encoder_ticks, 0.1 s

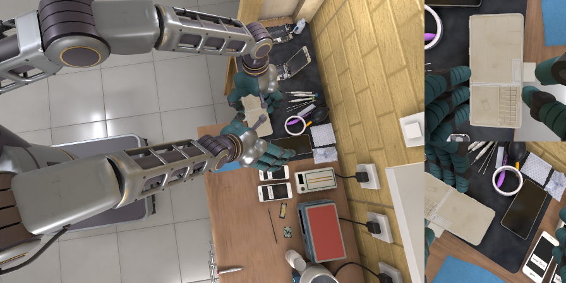R joints -29 64 -24 88 149 1 -78, 929 53 97, 59 14 -80, 51 -83 23, 202, tips 0 -119 232, 37 116 235, 0 116 235, -37 116 235. L joints 1 72 -18 49 17 54 -13, 940 201 36, 12 -27 -96, -99 -8 -10, 84, tips 0 58 232, 37 -51 234, 0 -54 235, -37 -54 235. Torso joints 92. Camera 721 -50 1007, 2 13 -99, 99 -15 0
1720,2773,1773,3045,3743,2056,1163,202,0,-119,232,37,116,235,0,116,235,-37,116,235,2059,2863,1838,2602,2242,2661,1905,84,0,58,232,37,-51,234,0,-54,235,-37,-54,235,92

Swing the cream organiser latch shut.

1720,2786,1768,3038,3742,2066,1169,202,0,-119,232,37,116,235,0,116,235,-37,116,235,2059,2864,1838,2601,2242,2662,1905,68,0,32,226,37,-43,233,0,-41,232,-37,-42,232,92
